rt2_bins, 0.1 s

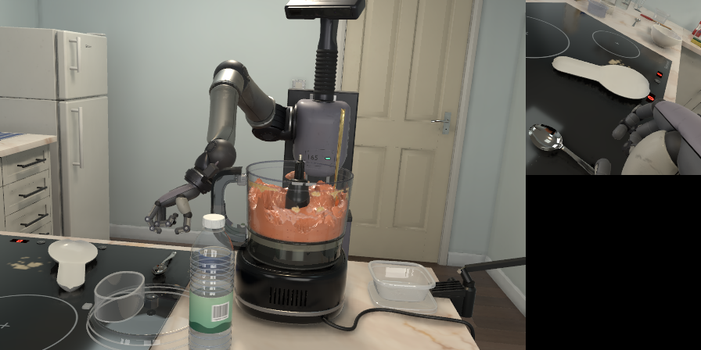R 637 -313 56, 42 5 -91, 2 -100 -5, 15, tips 14 20 90, 14 59 91, 5 36 62, -8 34 55. Camera 1597 -39 408, -97 -9 -21, -10 99 5

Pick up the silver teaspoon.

0 128 128 127 128 128 128 206 128 128 128 128 128 128 128 128 128 128 128 128
